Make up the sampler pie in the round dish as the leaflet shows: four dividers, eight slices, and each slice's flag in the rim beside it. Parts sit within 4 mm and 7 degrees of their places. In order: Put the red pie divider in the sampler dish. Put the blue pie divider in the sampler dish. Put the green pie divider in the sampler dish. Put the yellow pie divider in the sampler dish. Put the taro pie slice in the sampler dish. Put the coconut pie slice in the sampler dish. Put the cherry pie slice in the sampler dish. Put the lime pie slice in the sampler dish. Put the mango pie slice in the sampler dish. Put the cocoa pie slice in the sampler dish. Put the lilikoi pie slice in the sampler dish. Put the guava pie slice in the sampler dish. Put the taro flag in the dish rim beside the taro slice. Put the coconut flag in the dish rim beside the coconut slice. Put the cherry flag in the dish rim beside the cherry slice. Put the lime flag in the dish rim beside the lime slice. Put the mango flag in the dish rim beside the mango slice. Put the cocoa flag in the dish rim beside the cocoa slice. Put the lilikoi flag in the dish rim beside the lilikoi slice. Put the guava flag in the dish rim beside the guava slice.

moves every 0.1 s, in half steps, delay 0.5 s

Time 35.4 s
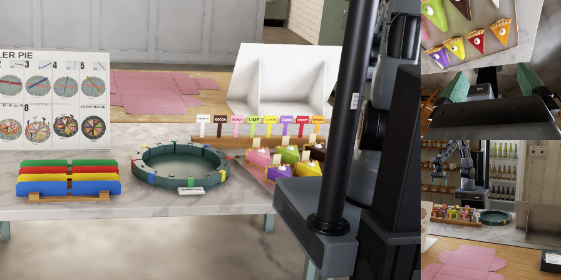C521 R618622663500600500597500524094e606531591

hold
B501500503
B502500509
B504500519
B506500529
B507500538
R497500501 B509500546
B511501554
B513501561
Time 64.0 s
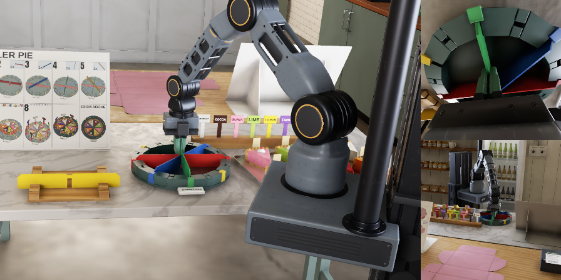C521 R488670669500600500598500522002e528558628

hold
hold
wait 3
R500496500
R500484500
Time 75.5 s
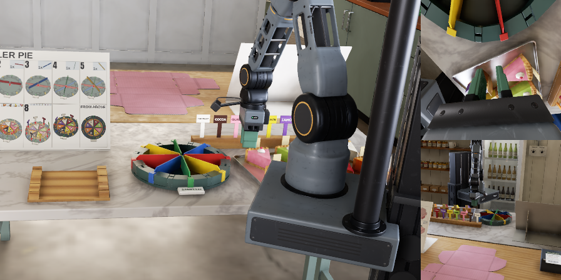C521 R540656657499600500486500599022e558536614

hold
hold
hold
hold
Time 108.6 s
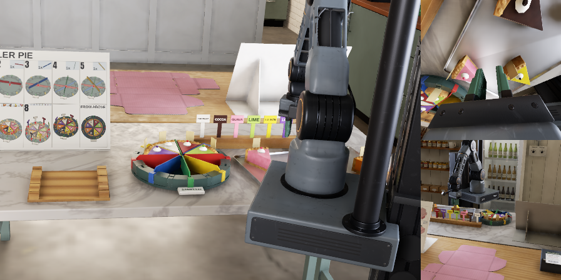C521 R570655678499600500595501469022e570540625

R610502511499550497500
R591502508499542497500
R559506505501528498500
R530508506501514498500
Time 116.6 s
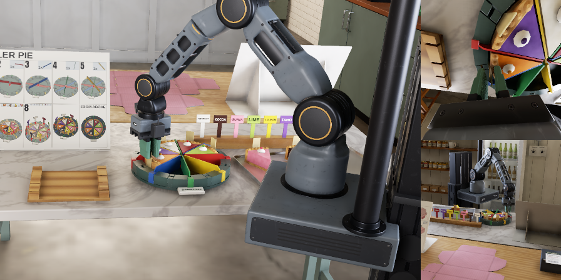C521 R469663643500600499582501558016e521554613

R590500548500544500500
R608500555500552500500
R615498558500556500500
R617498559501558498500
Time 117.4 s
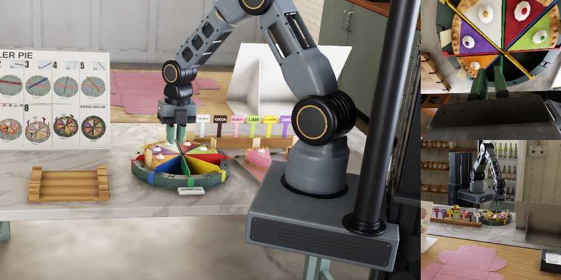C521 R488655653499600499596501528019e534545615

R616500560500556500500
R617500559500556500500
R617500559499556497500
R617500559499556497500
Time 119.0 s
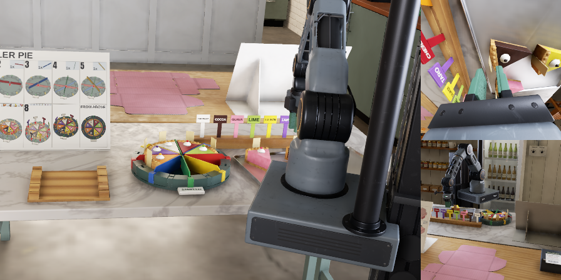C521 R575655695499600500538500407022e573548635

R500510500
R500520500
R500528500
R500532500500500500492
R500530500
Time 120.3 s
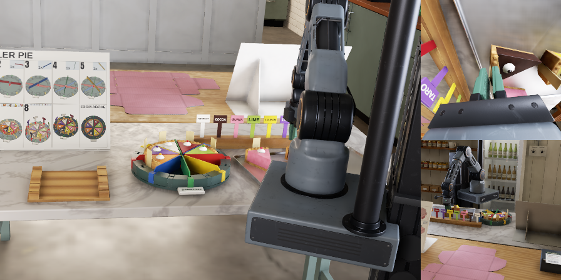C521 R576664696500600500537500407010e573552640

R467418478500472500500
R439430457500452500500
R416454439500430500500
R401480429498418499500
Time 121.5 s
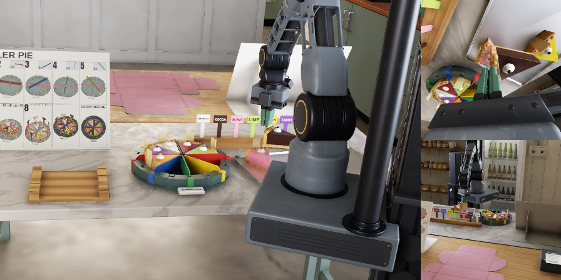C521 R547647675500600500594500465001e562537618

R391500422499410502500
R392502424499412502500
R399504428500416500500
R416510439500430500500
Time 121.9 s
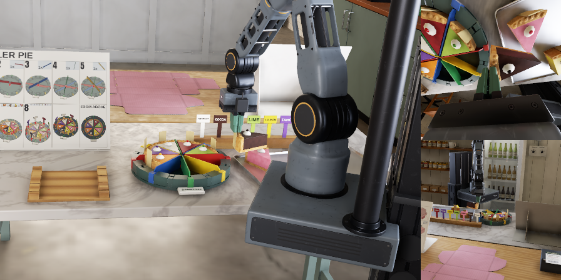C521 R524647658500600500595499530001e554535610

R436516452499446502500
R459520471499466502500
R478520486500484500500
R491514496500494500500
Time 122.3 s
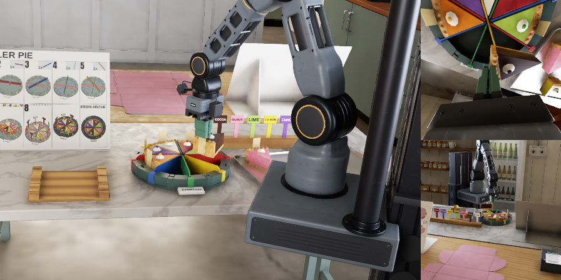C521 R501647642500600500557500582001e545536605

R497504501
hold
hold
hold
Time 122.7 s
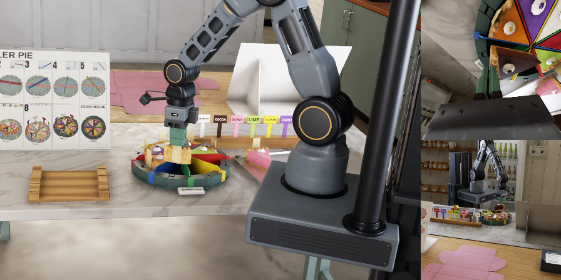C521 R487650632500600500519500598001e537539603

R500502500
R500506500
R500512500
R500520500
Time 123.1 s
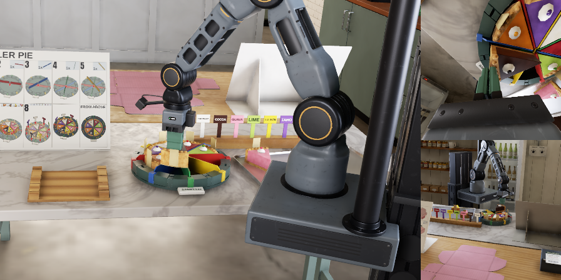C521 R486652631500600500517500599001e535540604

R502526501
R500530500
R502532501
R501530503
R501522503
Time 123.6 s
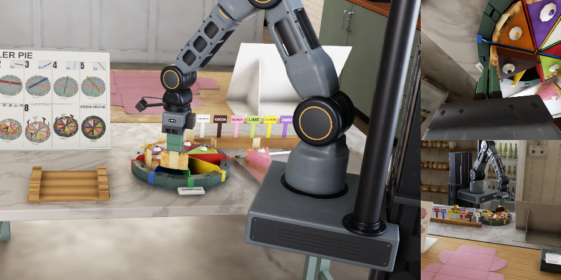C521 R486654631500600500517500599001e535540604

R499514502500500500515
R500506500
hold
hold
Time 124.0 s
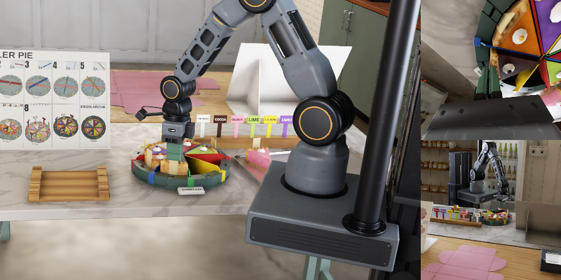C521 R486660631500600500517500599001e531543606

hold
hold
R500498500
R500484500
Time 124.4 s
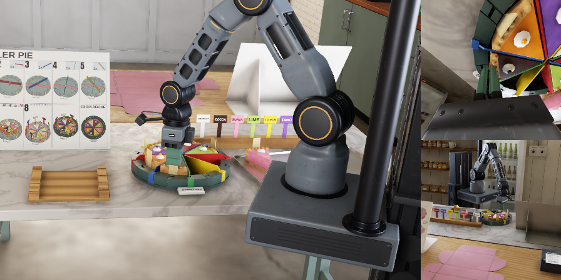C521 R486663632500600500516500599001e529545608

R502468501
R508460503500506500500
R517464507500514500500
R542478516500534500500
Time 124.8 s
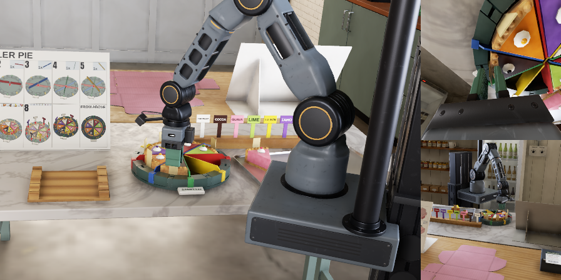C521 R486663632500600500517500599016e529545608

R570492525500556500506
R592500535500576500500
R605500541500586500500
R612500541500590500500
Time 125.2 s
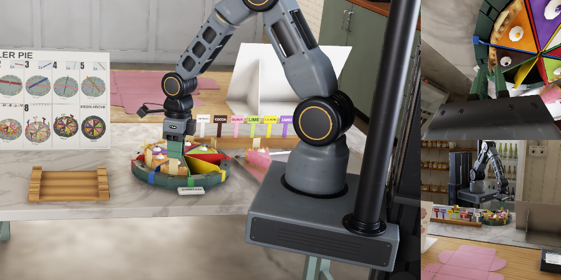C521 R487657632500600500520500598016e532542606

R612500541501590498500
R612500541501592498500
R612500541498592499500
R612500541500590500500
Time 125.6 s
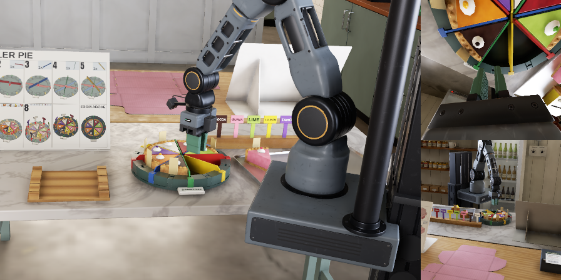C521 R500655637500600500553500585016e541538606

R613500544501590498500
R613500544501590498500
R614500542499592497500
R614500542499592497500
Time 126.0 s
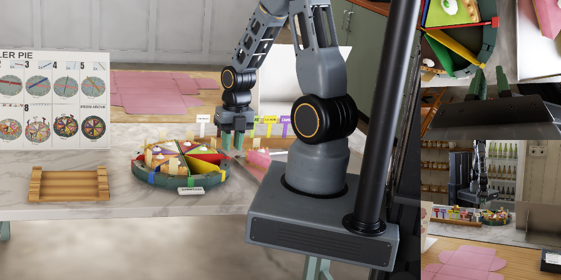C521 R524655646499600500595501532022e552535608

R612500541501588498500
R600502538501578498500
R583502531499568497500
R556506520499546497500
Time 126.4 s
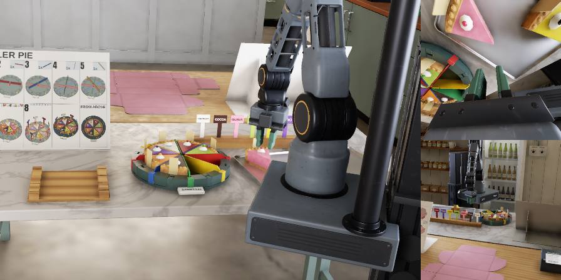C521 R551655655499600500591501459022e562534611

R530508513501524498500
R510506507501508498500
hold
R500500500
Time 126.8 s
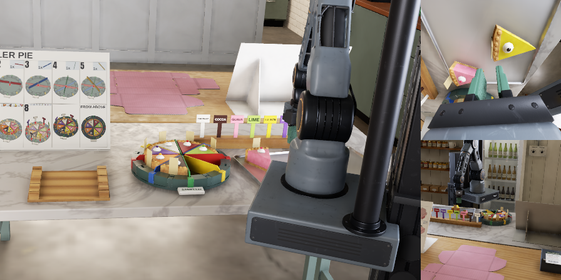C521 R573655663499600500550501413022e571535615

hold
hold
R500510500
R500522500
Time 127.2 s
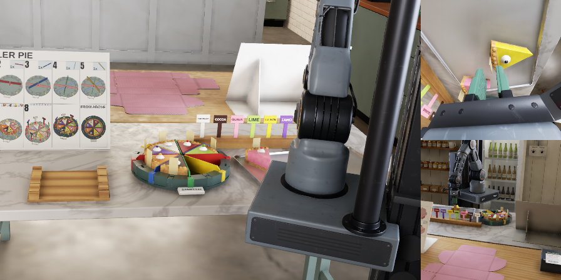C521 R579656666499600500535500406022e574537618

R500530500
R500532500500500500492
R500528500
R500520500500500500478
R500512500
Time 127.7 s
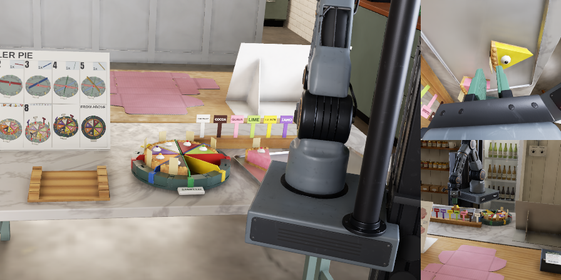C521 R579657665500600500535500406022e574537619

hold
hold
hold
hold
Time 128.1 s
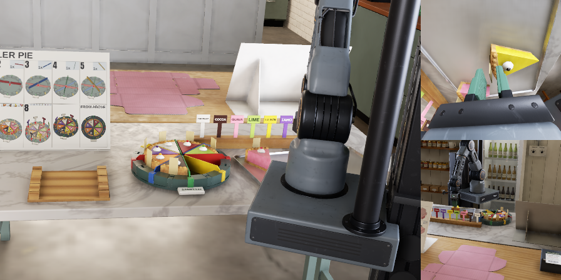C521 R579663665500600500535500406021e575540624

R500496500
R498482499
R497464498500498500500
R488440497500486500500
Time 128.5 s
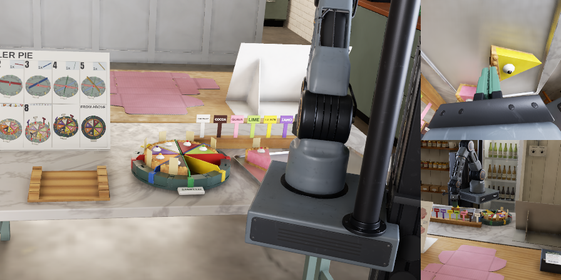C521 R579665666500600500535500406001e575541626

R478426493500470500500
R461440483500446500500
R445468478500426500500
R435488476498414499500
R434498473498410499500
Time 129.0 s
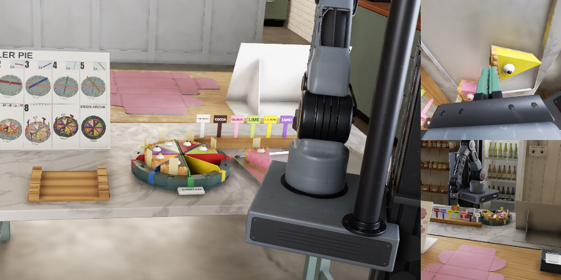C521 R578661665500600500536500407001e574539622

R431500471499408502500
R431500471499408502500
R431500471499406502500
R431500473500406500500
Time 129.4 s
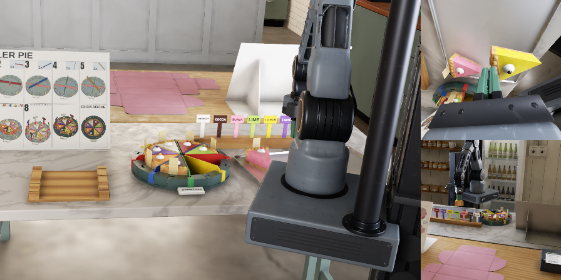C521 R570649662500600500567501426001e570533610

R431500473500408500500
R431500471499408502500
R432500472499410502500
R431500473500408500500
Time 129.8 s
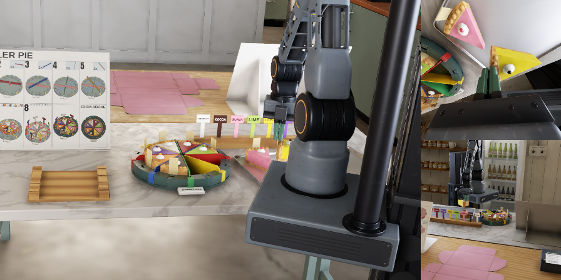C521 R554649655500600500600500493001e566532606

R430500472500408500500
R432500472500408500500
R431500473500408500500
R431500473499410502500
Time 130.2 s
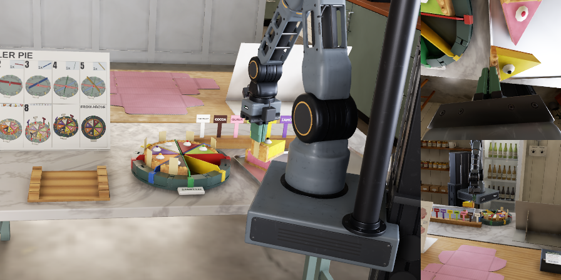C521 R540649649500600500582500558001e562532604

R432500472499410502500
R434500473500412500500
R442502478500426500500
R455504485500442500500
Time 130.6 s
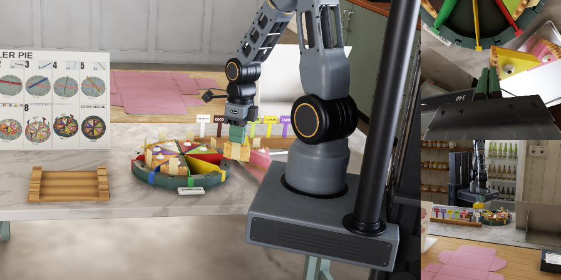C521 R525649643501600500526500596001e557532603

R475510491499464502500
R486516496499482502500
hold
hold
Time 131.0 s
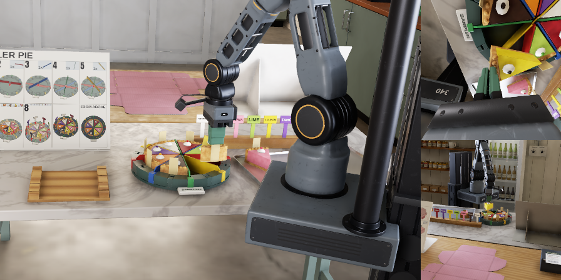C521 R511649638501600500462500593001e551533602

hold
hold
R500500500
R500500500502500501500
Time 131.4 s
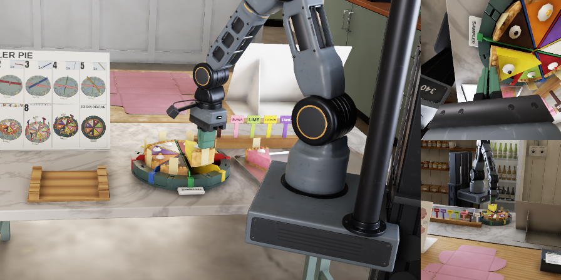C521 R507651636500600500442500582001e546535603

hold
hold
R500502500
R500506500
R500512500
